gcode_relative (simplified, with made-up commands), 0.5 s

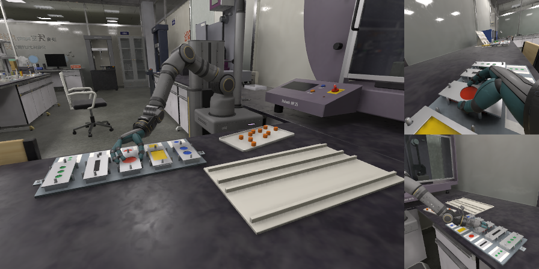R 438 -498 829, 82 -1 -57, 8 -99 13, 44, tips 13 10 104, 18 60 104, 4 75 106. Base. Camera 1048 -503 1112, -87 34 -35, 37 93 -1

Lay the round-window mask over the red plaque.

G91 G1 X0.4 Y-0.8 Z-0.1 A0.0 B0.0 C0.0 S61.5
M100 (thumb) 0.7 -15.8 0.6
M100 (index) 0.0 13.6 1.0
M100 (middle) -0.3 15.3 0.6
